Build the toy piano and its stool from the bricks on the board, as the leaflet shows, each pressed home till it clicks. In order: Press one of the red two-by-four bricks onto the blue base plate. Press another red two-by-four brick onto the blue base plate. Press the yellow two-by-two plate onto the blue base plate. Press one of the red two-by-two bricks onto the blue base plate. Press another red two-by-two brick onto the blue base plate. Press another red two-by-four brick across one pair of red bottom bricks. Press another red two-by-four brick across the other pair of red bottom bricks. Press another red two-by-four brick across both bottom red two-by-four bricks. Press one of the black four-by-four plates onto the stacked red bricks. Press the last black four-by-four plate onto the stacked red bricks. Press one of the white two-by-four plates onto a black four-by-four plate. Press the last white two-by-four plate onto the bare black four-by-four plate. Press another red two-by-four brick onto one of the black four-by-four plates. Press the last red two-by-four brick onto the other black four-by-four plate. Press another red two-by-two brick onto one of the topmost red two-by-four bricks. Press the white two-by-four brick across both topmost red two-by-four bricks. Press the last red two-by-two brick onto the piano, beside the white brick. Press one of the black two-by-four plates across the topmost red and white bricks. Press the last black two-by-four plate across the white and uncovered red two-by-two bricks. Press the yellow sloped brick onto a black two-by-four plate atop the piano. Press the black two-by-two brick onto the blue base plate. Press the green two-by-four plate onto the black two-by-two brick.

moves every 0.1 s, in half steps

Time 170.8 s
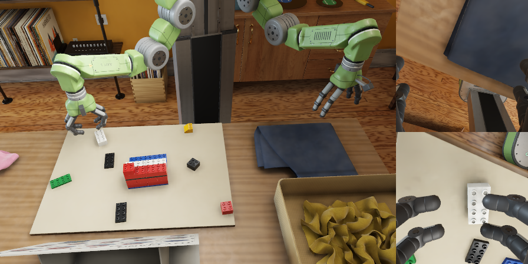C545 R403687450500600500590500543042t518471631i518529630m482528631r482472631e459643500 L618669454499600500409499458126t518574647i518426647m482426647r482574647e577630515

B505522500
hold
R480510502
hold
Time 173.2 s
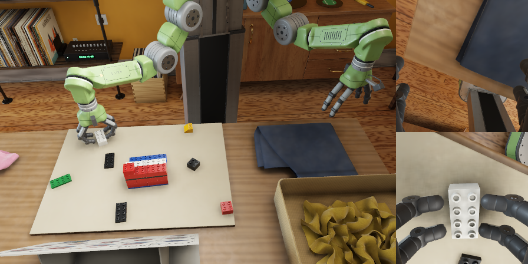C545 R406699450500600500590500543034t518476631i518526630m482525631r482475631e464647499 L622669454500600500409500458126t518574647i518426647m482426647r482574647e582630515

Rt500503500i500495500m500495500r500505500
Ri500495500m500495500r500505500
Rt500502500i500495500m500496500
R500498502t500502500i500499500m500499500r500501500
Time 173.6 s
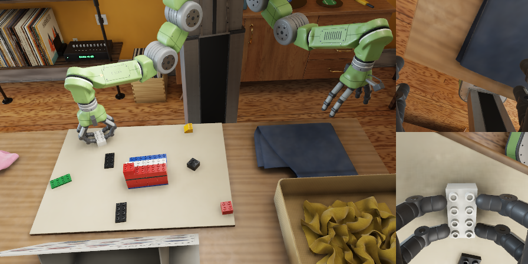C545 R406699449500600500590500543028t518478631i518522631m482521631r482478631e464647499 L622669454500600500409500458126t518574647i518426647m482426647r482574647e582630515

Rt500501500
Rt500502498i500494498m500493497r500507497
hold
Rt500502498m500493497r500507497
Rt500502499i500494498
Rt500503499m500493497r500508497
Ri500493497m500492497r500509497
Rt500504499i500492497m500491497
Rt500504498i500491496m500490496r500510496
Rt500505498i500490496m500489495r500511495
R500498502i500489495r500512495
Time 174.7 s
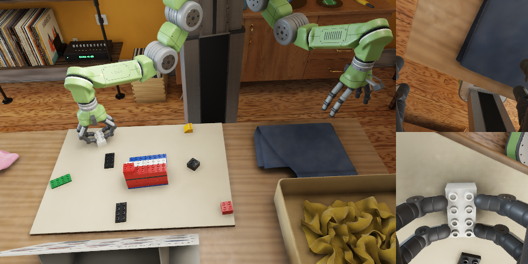C545 R406698450500600500590500543026t518479630i518520630m482520631r482479631e464647499 L622669454500600500409500458126t518574647i518426647m482426647r482574647e582630515

R500494502t500506498m500488495
R500482498
R499470492500498500500i500490495m500489495
R499460470500492500500t500505497i500491496m500490496r500512495
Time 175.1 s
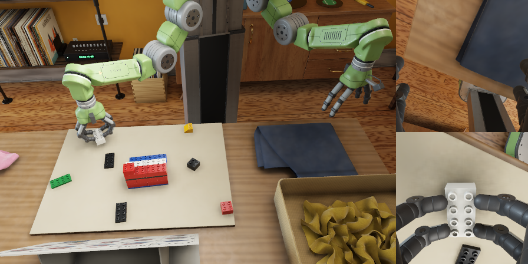C545 R406694448500600500590500545026t518478631i518520630m482520631r482479631e463646499 L622669454500600500409500458126t518574647i518426647m482426647r482574647e582630515

R503456445500484500500m500491496r500511495
R510452421500472500500i500492496
R521450405500462500500r500510495
R539448404498452500500t500504498
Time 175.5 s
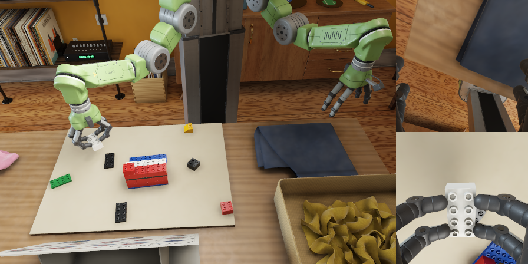C545 R409684430500600501577500564026t518478630i518520630m482520631r482479631e457640489 L622669454500600500409500458126t518574647i518426647m482426647r482574647e582630515

R553446410498444498500i500493497m500492497
R566444419498438498500
R575446426498436500500
R584452437498436500500
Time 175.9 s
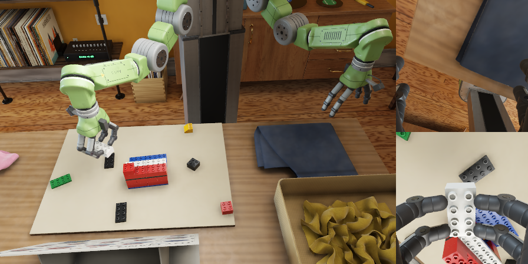C545 R424673413500600500541500591026t518478630i518520630m482520631r482479631e458632479 L622669454500600500409500458126t518574647i518426647m482426647r482574647e582630515

R593458443500438498500
R600476452500442498500
R605496459498446498500
R594510471498458498500
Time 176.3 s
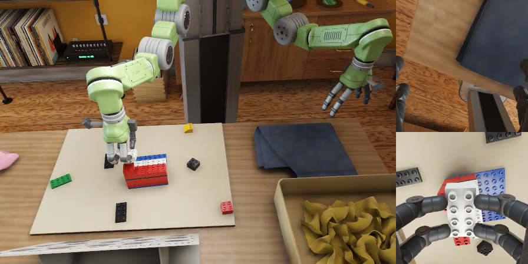C545 R445670402500600500500500600026t518478630i518520630m482520631r482479631e464628474 L622669454500600500409500458126t518574647i518426647m482426647r482574647e582630515

R575516483500472498500
R549516491500484500500
R530510497498490500500
R514504499
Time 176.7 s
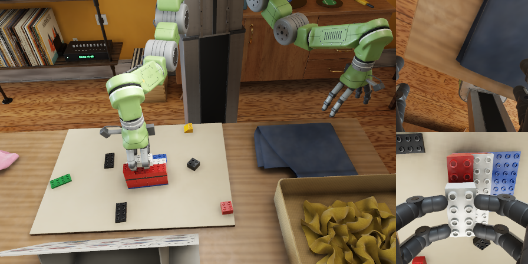C545 R455673400500600500488500599026t518478630i518520630m482520631r482479631e468629473 L622669454500600500409500458126t518574647i518426647m482426647r482574647e582630515

hold
hold
hold
R502504504500502498500
R504512504
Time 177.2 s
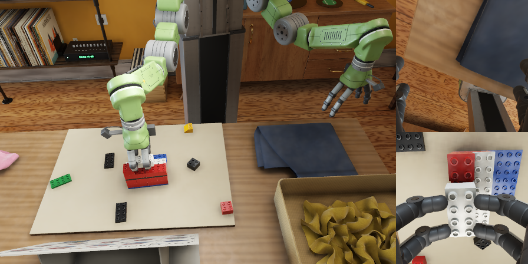C545 R455673400500600500489500599026t518479630i518520630m482520631r482479631e468630474 L622669454500600500409500458126t518574647i518426647m482426647r482574647e582630515

R504520504
R502522502500502500500
R496520502
R494516501
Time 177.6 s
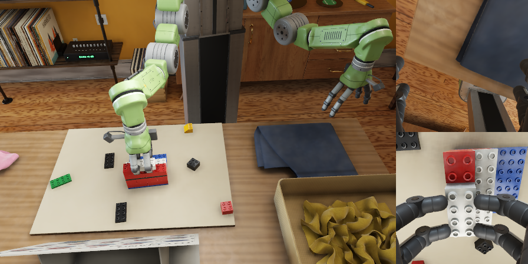C545 R456678400501600501490500599026t518479630i518520630m482520631r482479631e468632474 L622669454500600500409500458126t518574647i518426647m482426647r482574647e582630515

R496512502
R498510502
R498518504
R498524504500500498500m500491495r500509496
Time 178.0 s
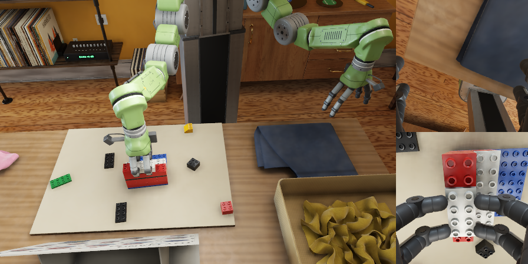C545 R455680400500600500490500599026t518479630i518520630m482520631r482479630e468634474 L622669454500600500409500458126t518574647i518426647m482426647r482574647e582630515

R499534506
R499540506502500498500t500505498i500490496m500488495r500511496
R501536506502500502500t500507498i500488496m500487495r500514495
R501534508502500504500t500509497i500485495m500484494r500516494
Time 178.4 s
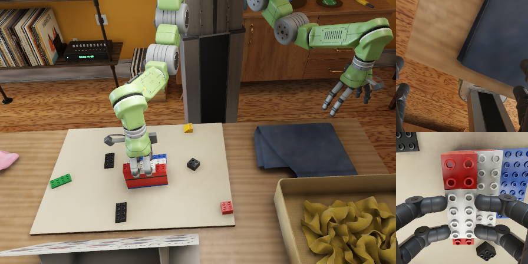C545 R455681400500600498490502599026t518478629i518520628m482521629r482479629e468635475 L623669455499600500409499458126t518574647i518426647m482426647r482574647e582630515

R501534508504500504500m500483494
Ri500485494r500517493
hold
hold
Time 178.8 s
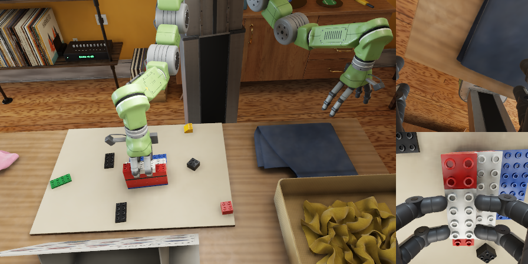C545 R455681400499600498490502599026t518478629i518520629m482521629r482479629e469635475 L622669455500600500409499458126t518574647i518426647m482426647r482574647e582631515

R498518504506500497500t500505498i500492497m500491497r500509497
R498504502506500495500t500500501i500499500m500499500r500501500
R498500502t500499500i500501500m500501500r500499500
Rt500498500i500502500m500502500r500498500
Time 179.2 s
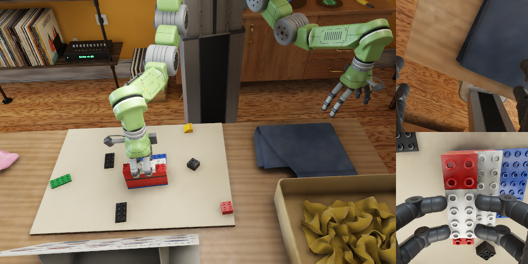C545 R455681400501600500490500599027t518478629i518521629m482521629r482479629e468634474 L622669454500600500409500458126t518574647i518426647m482426647r482574647e582631515

R498500504t500497500i500502500m500502500r500497500
R498498504t500496500i500503500m500503500r500497500
R500492502t500495501i500506501m500506501r500495501
R502488502
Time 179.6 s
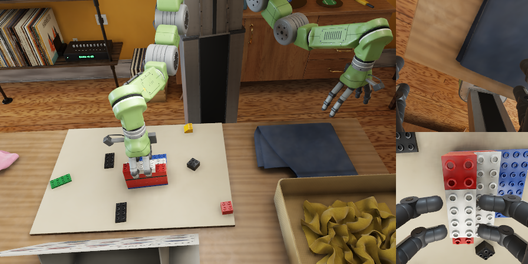C545 R455680400501600500490500599037t518473630i518525629m482526630r482474629e468634474 L622669454500600500409500458126t518574647i518426647m482426647r482574647e582630515

R508480499i500504502r500496501
R520474494i500502501
R543472486
R566476477
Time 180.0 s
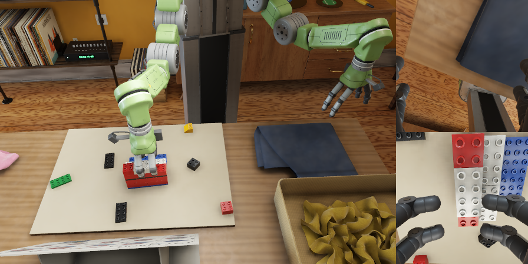C545 R462676398501600500490500599041t518471630i518528630m482528630r482472630e470632472 L622669454500600500409500458126t518574647i518426647m482426647r482574647e582630515

R589490469500498500500
R603508462
R608522459
R609528461498498500500
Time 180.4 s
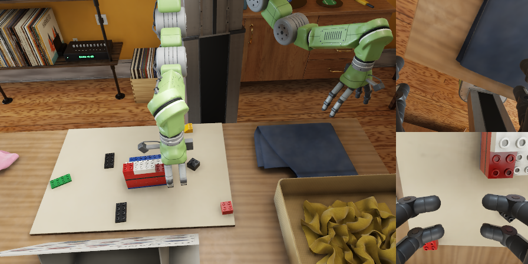C545 R483678389500600501489499599041t518471630i518528630m482528630r482472630e477631465 L622669454500600500409500458126t518574647i518426647m482426647r482574647e582630515

R607532463
R607532463498498498500
R607532461
R605532461
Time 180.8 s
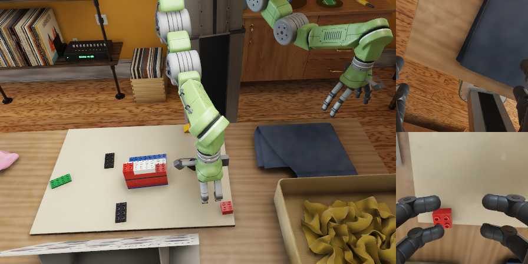C545 R506685381499600501487498599041t518471630i518528630m482528630r482472630e487630456 L622669454500600500409500458126t518574647i518426647m482426647r482574647e582630515

R589528467
R572520475
R549514483
R527508491496498498500
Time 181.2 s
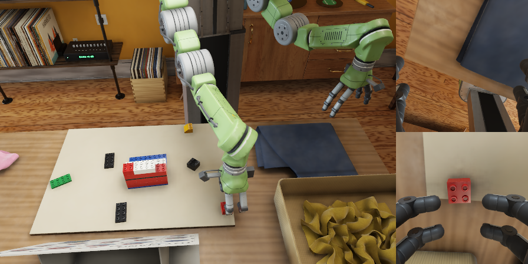C545 R520690375500600501487499599041t518471630i518528630m482528630r482472630e495625449 L622669454500600500409500458126t518574647i518426647m482426647r482574647e582630516

R512504497
R502500500
hold
hold
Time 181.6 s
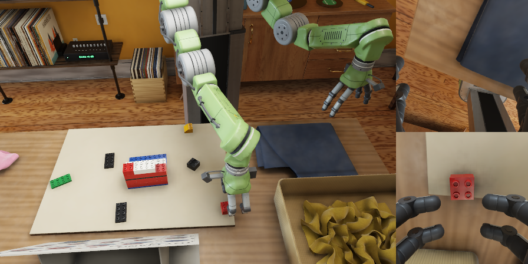C545 R521690375500600500486500599041t518471630i518528630m482528630r482472630e496625448 L622669454500600500409500458126t518574647i518426647m482426647r482574647e582630516

hold
hold
R496498502
hold
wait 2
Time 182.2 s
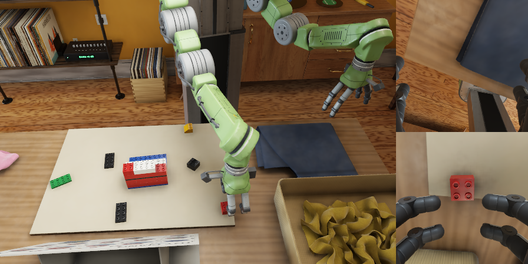C545 R521690375500600500486500599041t518471630i518528630m482528630r482472630e496625448 L622669454500600500409500458126t518574647i518426647m482426647r482574647e582630515

R500516502
R500532504
R500534504
R500528502
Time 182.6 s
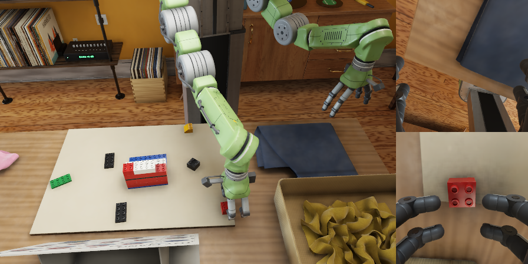C545 R521696375500600500486500599041t518471630i518528630m482528630r482472630e496626448 L622669454500600500409500458126t518574647i518426647m482426647r482574647e582630515

R498522502
R498512502
R498506502
R498500502
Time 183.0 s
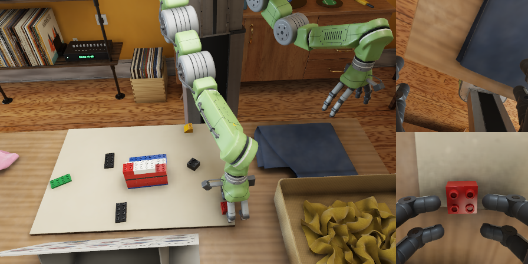C545 R521699375500600500486500599041t518471630i518528630m482528630r482472630e496626448 L622669454500600500409500458126t518574647i518426647m482426647r482574647e582630515

hold
hold
Rt500507500i500495500m500495500r500505500
Rt500512500i500489500m500489500r500511500
Rt500503499i500497499m500497499r500503499
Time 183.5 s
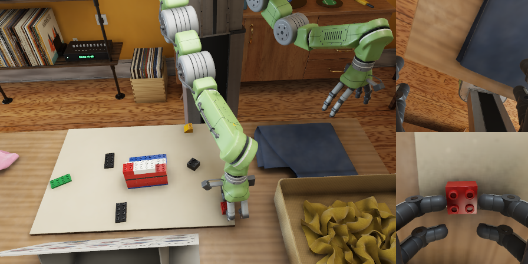C545 R521699375500600500486500599028t518479630i518523631m482522630r482478630e496627448 L622669454500600500409500458126t518574647i518426647m482426647r482574647e582630515

Rt500505498i500491496m500491496r500509496
Rt500501498i500495497m500497497r500503497
Rt500502500i500497500m500498500r500502500
Rt500503500i500496500m500499501r500501501
Rt500504499i500494498m500497500r500503500
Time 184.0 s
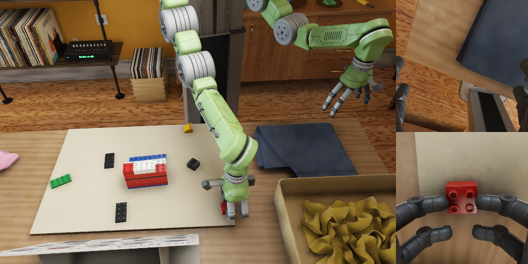C545 R521699375500600500486500599026t518479630i518521630m482518628r482481628e496627448 L622669454500600500409500458126t518574647i518426647m482426647r482574647e582630515

R498498502t500506499i500492498m500495499r500505499
R498494502t500507498i500491497m500495499r500505499
R496484502t500508497i500489496m500495498r500505498
R494474505t500509496i500487494m500495498r500505498
